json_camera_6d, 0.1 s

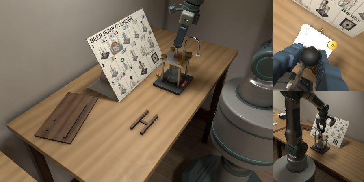R 187 -220 1045, -19 72 67, 34 -59 73, 31. Base. Camera 695, 0 -78 -62
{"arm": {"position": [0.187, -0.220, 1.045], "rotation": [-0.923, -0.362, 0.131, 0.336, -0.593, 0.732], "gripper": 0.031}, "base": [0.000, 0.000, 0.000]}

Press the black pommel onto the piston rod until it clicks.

{"arm": {"position": [0.187, -0.220, 1.045], "rotation": [-0.923, -0.361, 0.132, 0.336, -0.593, 0.732], "gripper": 0.041}, "base": [0.000, 0.000, 0.000]}
